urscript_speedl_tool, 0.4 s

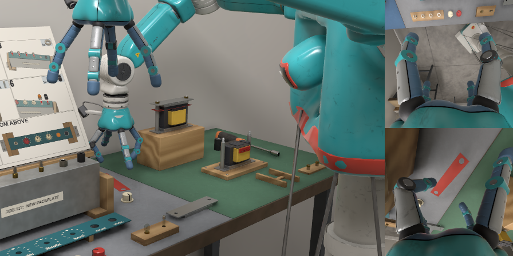R -168 412 1272, 1 100 1, 90 -1 44, 64, tips 0 -38 118, 95 0 110, 0 39 120, -92 0 112. L -120 134 778, 0 100 0, 4 0 100, 126, tips 0 73 123, 73 0 123, 0 -73 123, -73 0 123. Base. Camera 1324, 1 25 97, 100 -3 0

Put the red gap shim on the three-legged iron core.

speedl(in_tool([0.018, -0.014, 0.029, 0.01, 0.00, -0.20]), a=5) # right
rq_move(150) # right
set_thumb([0.000, 0.005, -0.006]) # right
set_index([0.000, 0.000, 0.000]) # right
set_middle([0.000, -0.016, -0.015]) # right
set_ring([0.000, 0.000, 0.000]) # right
speedl(in_tool([0.000, 0.000, 0.000, 0.00, 0.00, 0.00]), a=5) # left
rq_move(0) # left
set_thumb([0.000, 0.000, 0.000]) # left
set_index([0.000, 0.000, 0.000]) # left
set_middle([0.000, 0.000, 0.000]) # left
set_ring([0.000, 0.000, 0.000]) # left
set_base([0.000, 0.000, 0.000])
